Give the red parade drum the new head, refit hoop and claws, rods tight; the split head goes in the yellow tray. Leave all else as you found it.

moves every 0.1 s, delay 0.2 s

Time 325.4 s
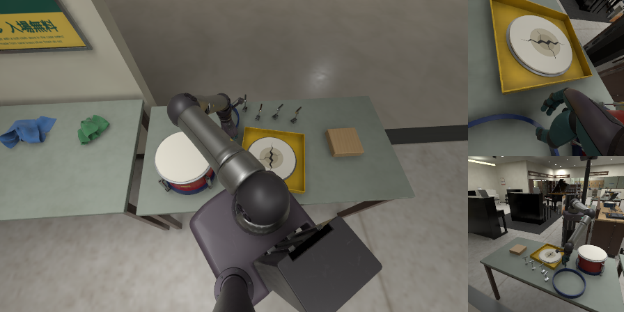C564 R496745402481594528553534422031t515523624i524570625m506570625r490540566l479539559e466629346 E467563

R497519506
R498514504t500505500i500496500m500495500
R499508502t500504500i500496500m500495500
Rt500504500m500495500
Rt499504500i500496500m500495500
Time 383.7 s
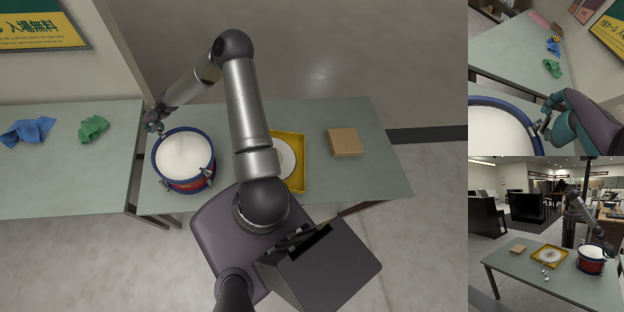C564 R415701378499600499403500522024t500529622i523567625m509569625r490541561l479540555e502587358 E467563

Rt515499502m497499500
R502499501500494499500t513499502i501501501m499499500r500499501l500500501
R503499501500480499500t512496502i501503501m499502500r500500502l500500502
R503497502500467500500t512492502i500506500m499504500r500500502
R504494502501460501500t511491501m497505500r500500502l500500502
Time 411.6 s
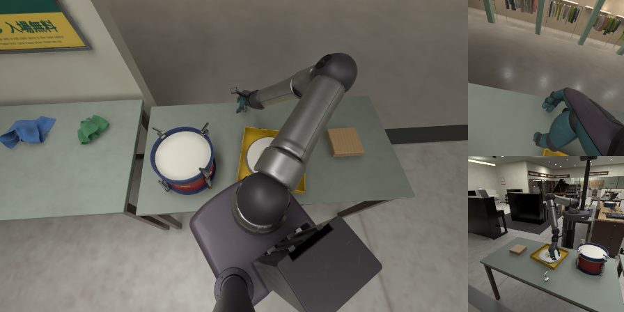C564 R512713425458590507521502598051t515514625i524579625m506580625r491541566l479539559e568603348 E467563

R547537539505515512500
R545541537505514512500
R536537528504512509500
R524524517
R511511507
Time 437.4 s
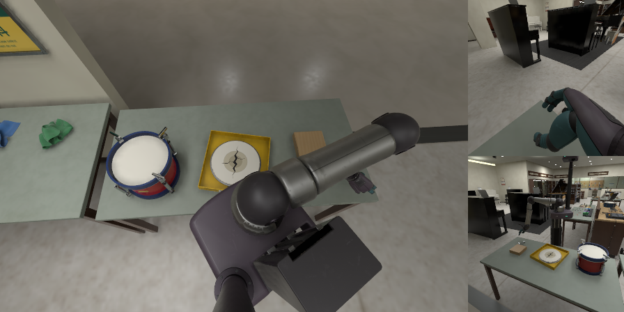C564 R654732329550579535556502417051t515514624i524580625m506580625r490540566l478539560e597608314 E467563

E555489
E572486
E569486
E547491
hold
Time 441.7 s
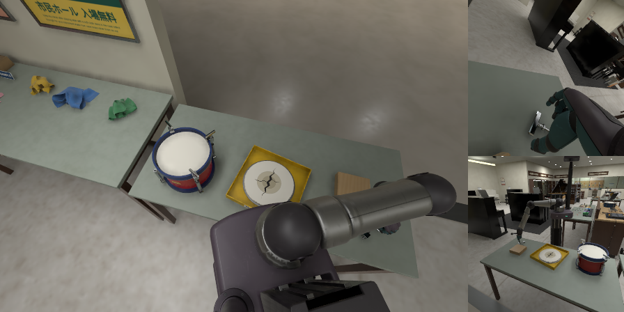C560 R670750300500600499558499418049t515503625i515590626m506544573r490540565l479539559e616623291 E487560

R499517500i500497499m500500502r500500501l500500501
R499512500t500502499r500500501
R499507500t500502499i500495500
R499503500t500503499i500494500
Rt500505500i500494500
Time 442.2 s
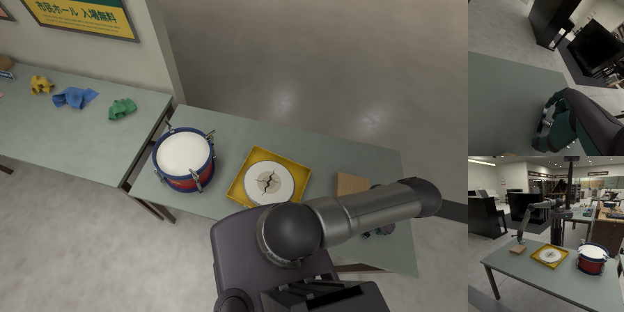C560 R670757300500600500558500418043t515506624i515585625m506544574r490540566l479539559e616630291 E487560

Rt500505500i500495500
Rt500505500i500495500
Ri500495500
Rt500501500i500499500
Rt500505500i501494500m500500498r500500499l500500499
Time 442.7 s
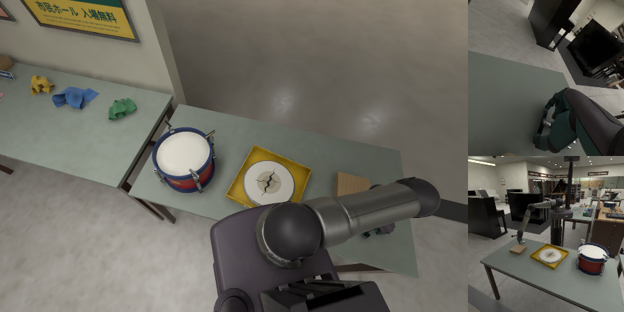C560 R670757300500600500558499418036t515511624i515580625m506544574r490540566l479539560e616630292 E487560

Rt500507500i501492500m500500497r500500497l501500497
Rm500500497
Rt501508500m500500497r500500497l501500497
Ri501492499m500500497r500500497
Rm500500497r500500497l500500498
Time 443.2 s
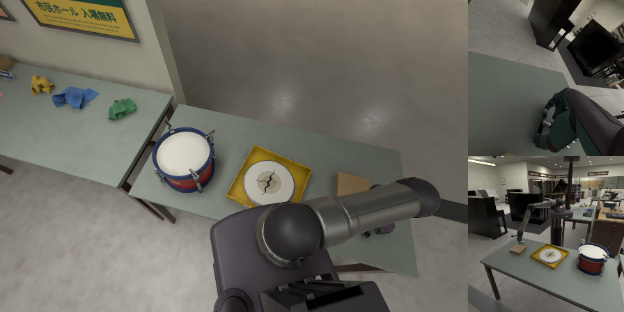C560 R670757300500600499558499418035t515512624i515579626m506544571r490540563l479539556e616630292 E487560

hold
Rm500500497r500501497l500501498
R499499500
R498496499
R497489499m500501498r500501499l500501499
R496481497
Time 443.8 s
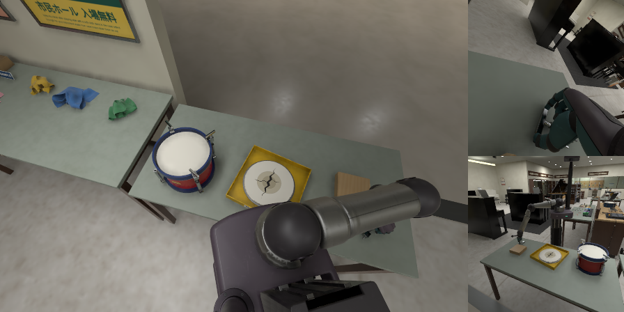C560 R670757300500600500558500418034t515512625i515579625m506544566r490541559l479540553e616630291 E487560

R495475496
R492471494
R489470492
R486470490
R483471488
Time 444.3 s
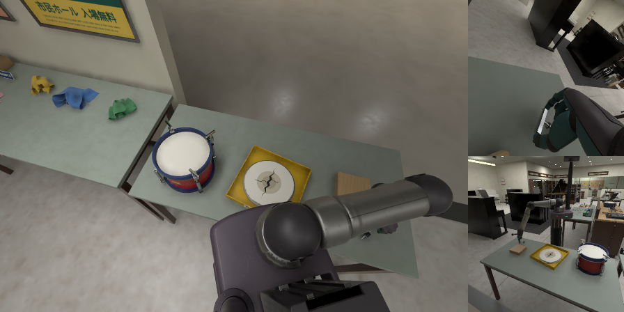C560 R668749299500600500558500418035t516512625i515579625m506545564r490541558l478541552e617619290 E487560

R481473486
R478476485
R476479483
R474483482
R473486482
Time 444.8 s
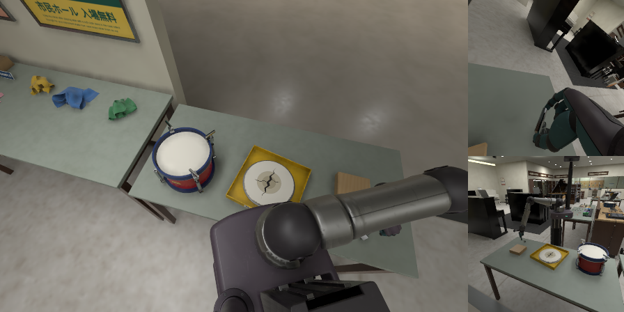C560 R661738294500600500558500418035t516512625i515579625m506545564r490541558l478541552e616606288 E487560

R474490483
R476494483
R480497486
R483499488
R488499492
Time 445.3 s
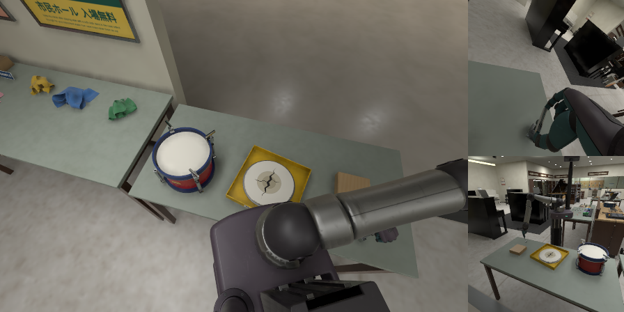C560 R651734287500600500558500418035t516512625i515579625m506545564r490541558l478541552e615598287 E487560

hold
hold
hold
hold
hold
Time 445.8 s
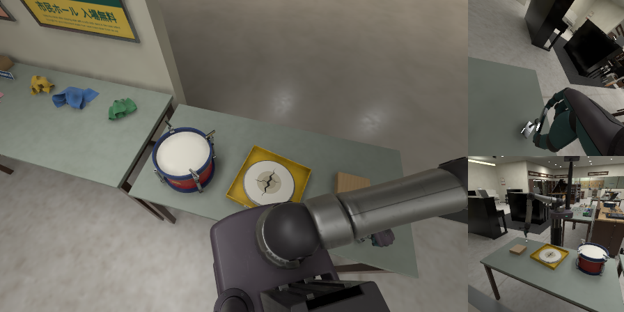C560 R648734284500600500558500418035t516512625i515579625m506545564r490541558l478541552e615597287 E487560

hold
R498500500
R497500500
hold
hold
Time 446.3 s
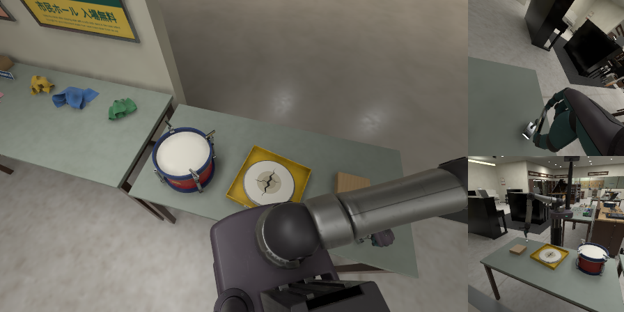C560 R648734284500600500558500418035t516512625i515579625m506545564r490541558l478541552e615597287 E487560

hold
hold
hold
hold
hold
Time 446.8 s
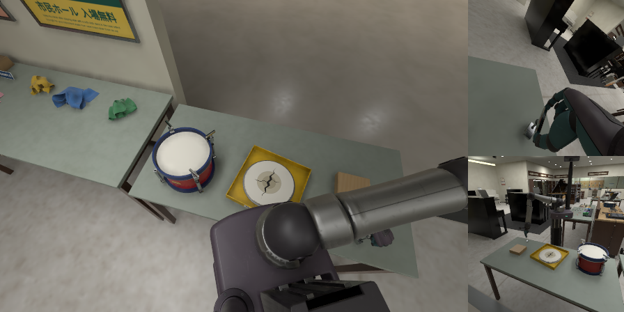C560 R647734284500600500558500418035t516512625i515579625m506545564r490541558l478541552e615597287 E487560

hold
hold
hold
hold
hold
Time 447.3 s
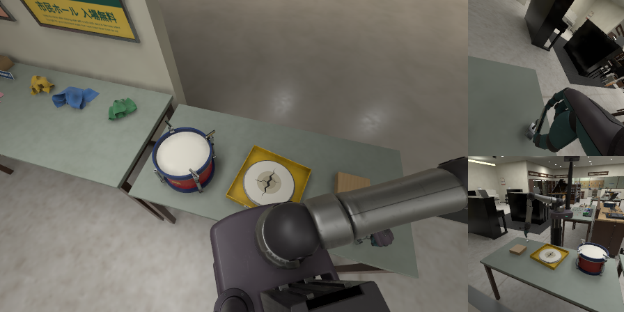C560 R647734284500600500558500418035t516512625i515579625m506545564r490541558l478541552e615597287 E487560

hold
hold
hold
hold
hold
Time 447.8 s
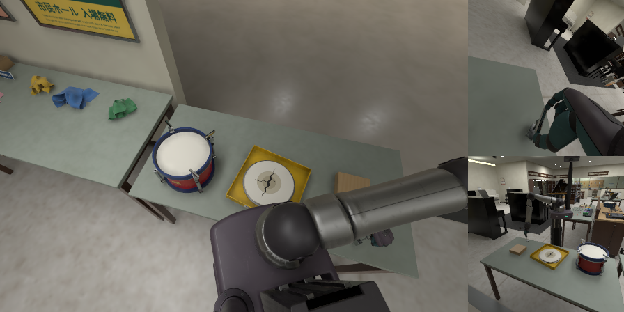C560 R647734284500600500558500418035t516512625i515579625m506545564r490541558l478541552e615597287 E487560

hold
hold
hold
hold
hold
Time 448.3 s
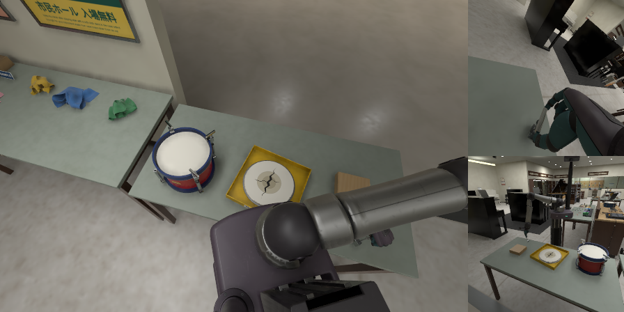C560 R647734284500600500558500418035t516512625i515579625m506545564r490541558l478541552e615597287 E487560

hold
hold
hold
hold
R497499498502500497500
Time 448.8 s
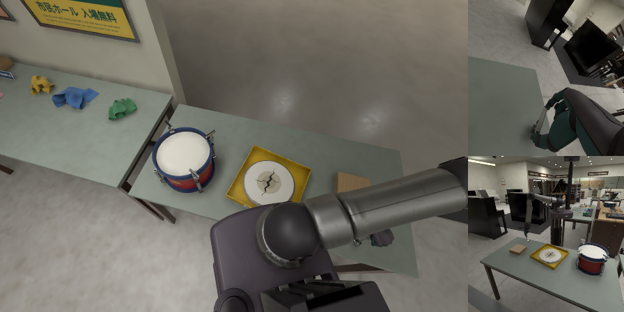C560 R647734284500600500558500418035t516512625i515579625m506545564r490541558l478541552e615597287 E487560

R494499497503500495500
R492499495504500494500
R491499495504500493500
R492499495504500493500
R492500495505500493500t499508499r499501499
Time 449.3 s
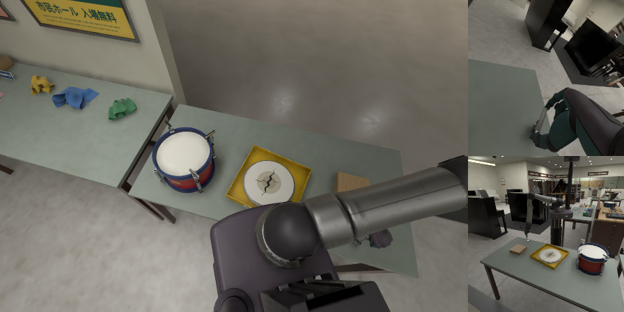C560 R646734283506600503558499418035t516512625i515579625m506545564r490541558l478541552e615597288 E487560

R492500495505500493500
R492499495505500493500
R493499497
hold
hold
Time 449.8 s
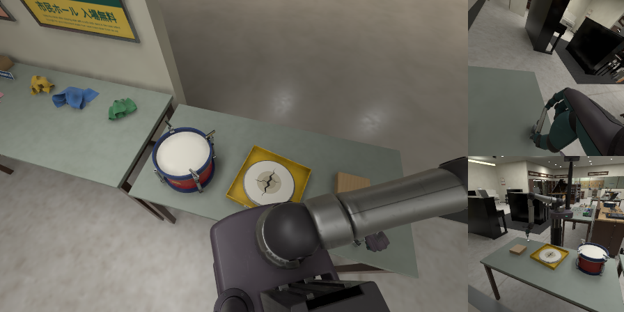C560 R643734282515598509558499418035t514512624i515579625m506545564r490542557l478541552e615597287 E487560

hold
hold
R497500498501500498500t501508500
R495500497502500496500
R493500496503500494500
R493500496504500494500
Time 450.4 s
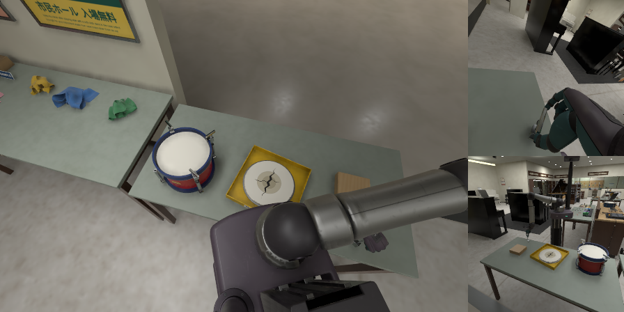C560 R643734281517598511558499418035t514512624i515579625m506545564r489542557l478541552e615597286 E487560

hold
hold
hold
Rt502508499
hold
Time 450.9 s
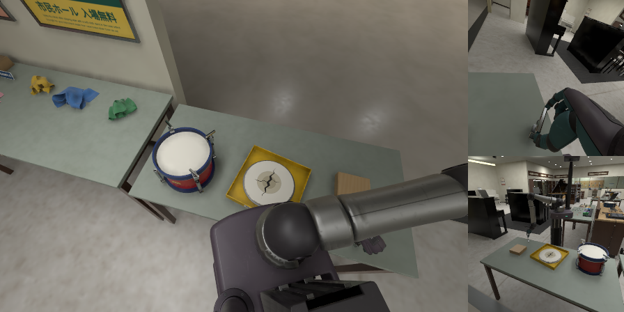C560 R641734281522597514558499418035t515512625i515579625m506545564r489542557l478541552e616598284 E487560

hold
R499499500500506500500
R498499501500513500500
R498499501500518500500
R498499501500519500500
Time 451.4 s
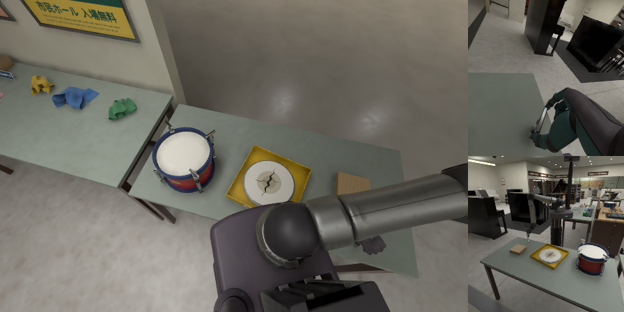C560 R641734281523597513553499415035t516512624i515579625m506545564r489542557l478541552e616599285 E487560

R499499501500520500500e500503502
R499500501500520500500
R499500501500520500500
R498500501500520500500
R498499501500520500500
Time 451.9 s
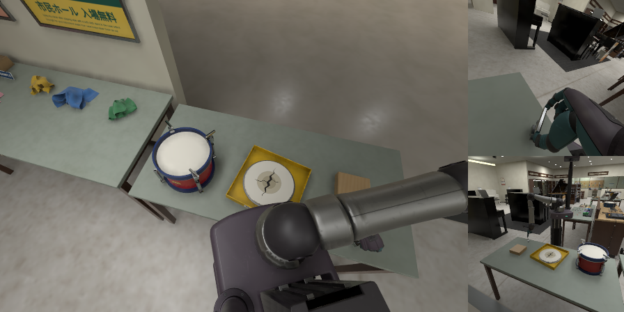C560 R641734281526596506528498404035t516512624i515579625m506545564r489542557l478541552e616599286 E487560

R499499501500520500500
R499499501500520500500
R499500501500520500500e503508492
R499500501500520500500
R499499501500520500500
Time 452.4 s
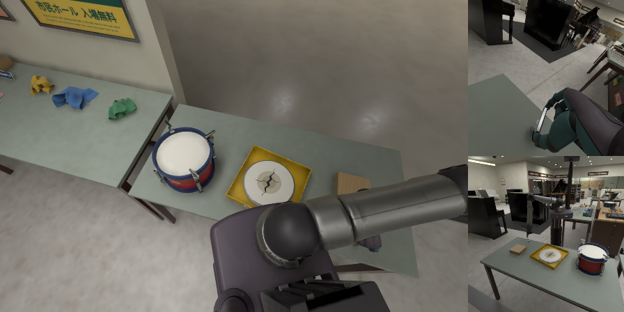C560 R641734281526596499501498400035t516512624i515579625m506545564r489542557l478541552e617602285 E487560

R499499501500520500500
R499499501500520500500
R500500501500520500500
R500500501500520500500
R500500501500520500500t499507499
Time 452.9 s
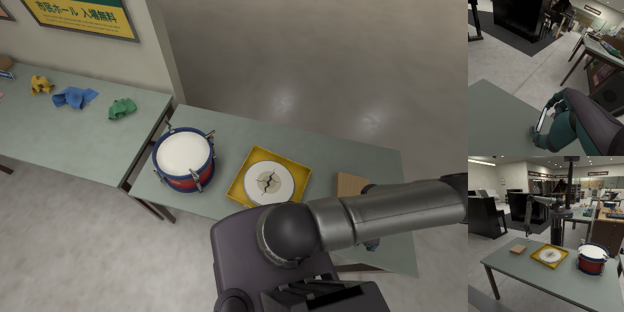C560 R641734281525596491473498404035t516512624i515579625m506545564r489542557l478541552e618605282 E487560

R499499501500519500500
R499499500500513500500
R499499500
hold
R499500500500501500500
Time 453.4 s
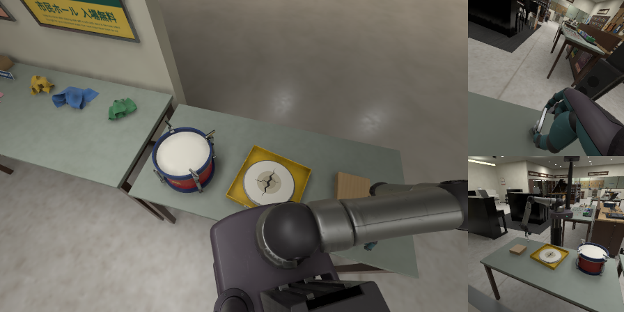C560 R641734281522596486453498412035t515512624i515579625m506545564r489542557l478541552e618608280 E487560

Rt501508500
hold
Rt501504500i500496500
Rt499500500i500499500
Rt499498500i500502500
Rt499496500i500504500
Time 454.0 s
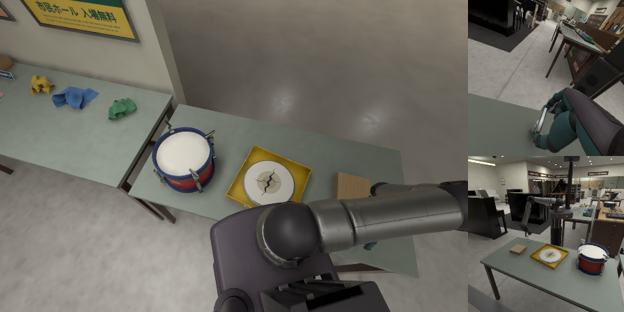C560 R641734281522596486452498412035t515512624i515579625m506545564r489542557l478541552e618608280 E487560

Rt500490500i500511500m500499502r500500502l500500502
Rt500492500m500499505
Rt501496500m500499507r500498506l501498503
Rm500500506l501498503
R498495500m500500504r500499505l500500503
